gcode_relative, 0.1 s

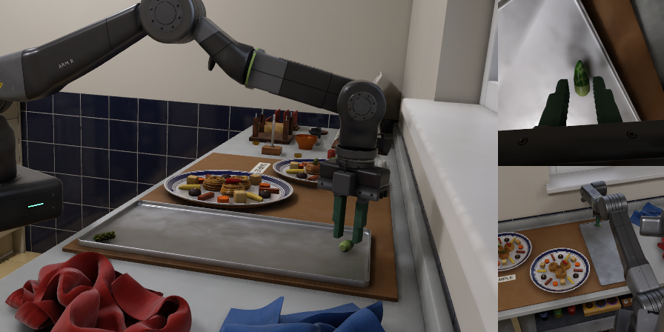R 746 299 44, 0 0 -100, 100 0 0, 25. Base. Camera 1138 -518 356, -59 78 -22, 79 61 6

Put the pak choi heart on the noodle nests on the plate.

G91 G1 X-0.3 Y-0.1 Z-4.6 A0.0 B0.0 C0.0 S22.5
